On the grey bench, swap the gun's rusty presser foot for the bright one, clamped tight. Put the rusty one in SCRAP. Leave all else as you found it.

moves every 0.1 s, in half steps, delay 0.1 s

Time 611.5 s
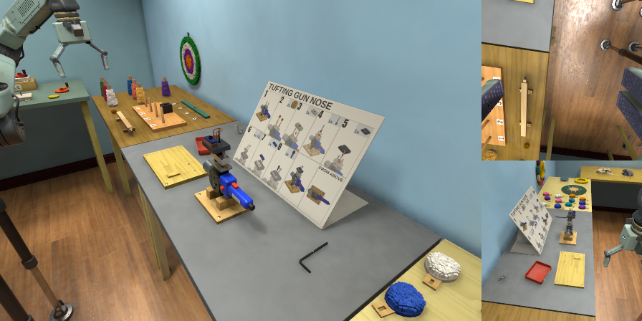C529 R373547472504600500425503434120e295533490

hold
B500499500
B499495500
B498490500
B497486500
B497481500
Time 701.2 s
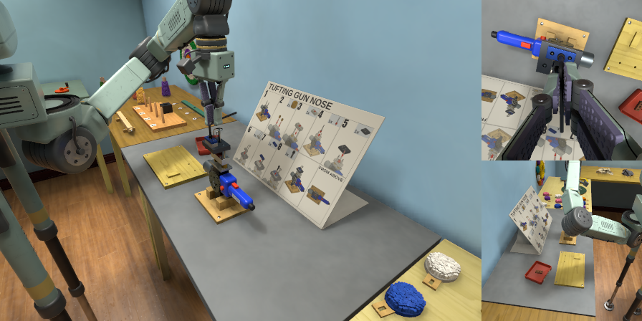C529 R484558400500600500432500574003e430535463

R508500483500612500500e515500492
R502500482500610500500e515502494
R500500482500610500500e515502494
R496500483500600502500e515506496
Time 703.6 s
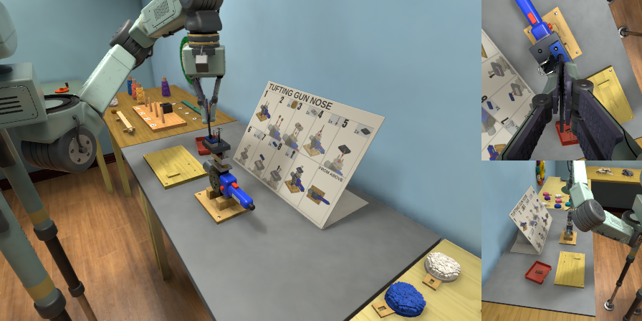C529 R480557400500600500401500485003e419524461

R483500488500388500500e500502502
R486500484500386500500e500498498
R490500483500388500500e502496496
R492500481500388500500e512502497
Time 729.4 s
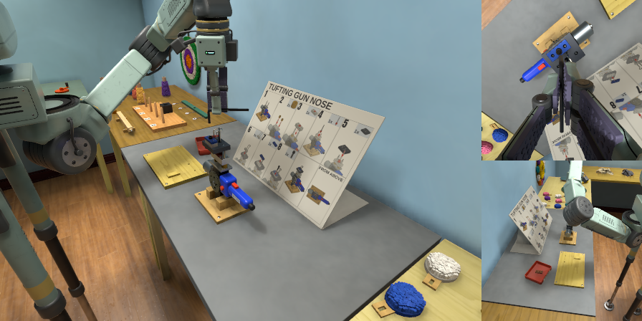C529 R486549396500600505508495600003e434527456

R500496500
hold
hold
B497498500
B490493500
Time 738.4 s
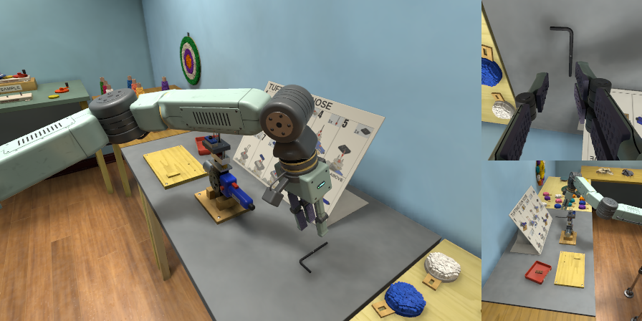C529 R536596352530595505444513582030e435552385

hold
hold
hold
hold
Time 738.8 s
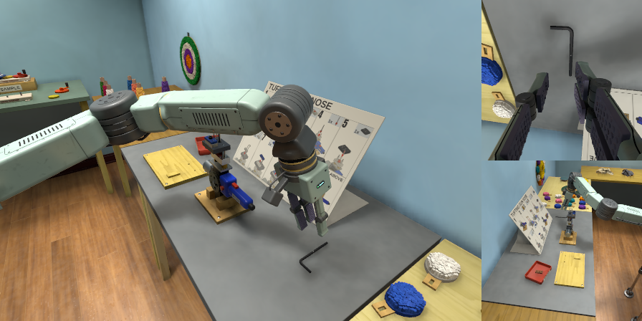C529 R536596352531595505444514582030e435553385

hold
hold
hold
hold
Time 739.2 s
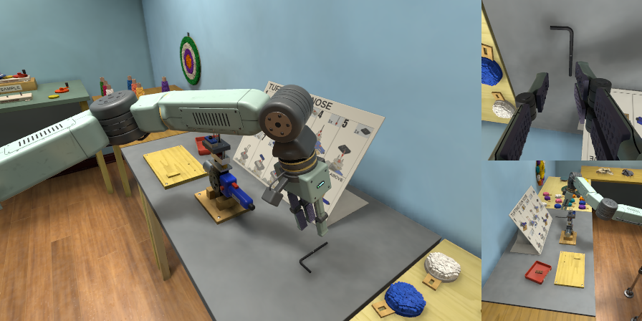C529 R536596352531595505444514582030e435553385

hold
hold
hold
hold
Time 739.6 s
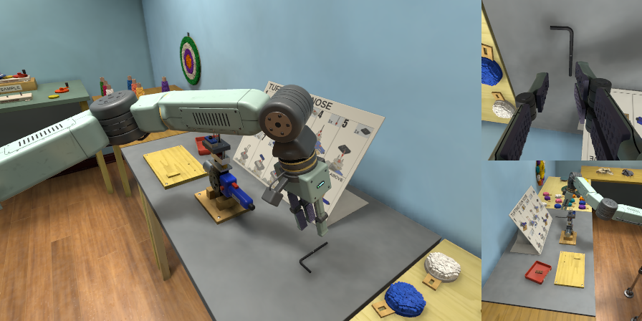C529 R536596352531595505444514582030e435553385

done
